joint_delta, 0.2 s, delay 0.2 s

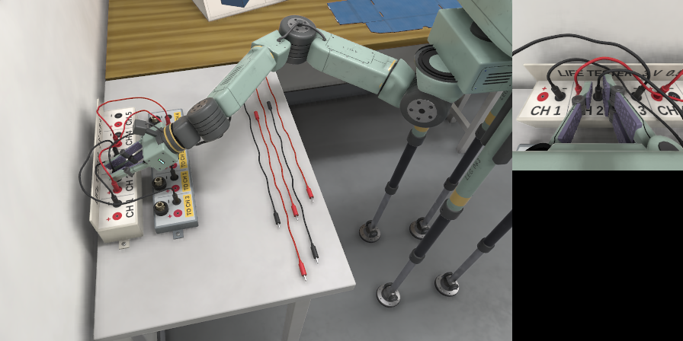R joints 39 99 -88 94 -136 56 68, 975 100 86, 88 8 -47, 8 -100 -1, 17. Torso joints 570. Base. Camera 728 667 772, -7 -61 -79, -99 12 0

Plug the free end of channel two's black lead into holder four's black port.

R543531533525609500423503 B500500500
